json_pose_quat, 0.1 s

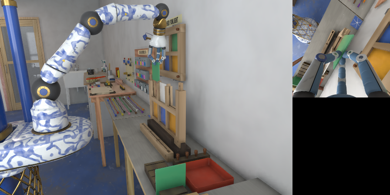R 590 103 1203, -1 32 -95, 100 3 0, 0, tips 0 -7 146, 5 7 145, -6 7 145. Base. Camera 231 -914 1263, 27 94 -22, 96 -29 -4
{"arm": {"position": [0.590, 0.103, 1.203], "rotation": [0.118, -0.686, -0.709, -0.113], "gripper": 0.000, "thumb": [0.000, -0.007, 0.146], "index": [0.005, 0.007, 0.145], "middle": [-0.006, 0.007, 0.145]}, "base": [0.000, 0.000, 0.000]}

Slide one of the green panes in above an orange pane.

{"arm": {"position": [0.590, 0.103, 1.200], "gripper": 0.036, "thumb": [0.000, 0.023, 0.124], "index": [-0.025, -0.015, 0.114], "middle": [0.024, -0.014, 0.115]}}
